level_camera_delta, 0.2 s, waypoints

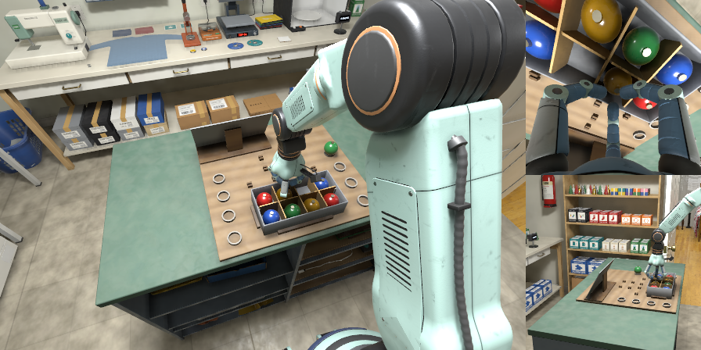R 71 594 457, 2 100 3, -95 3 -31, 21, tips 0 -19 133, 16 9 133, -16 9 133. Base. Camera 1536, 0 76 65, 100 0 0

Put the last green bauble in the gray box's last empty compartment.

R523493526499500500500i500500500m500500500
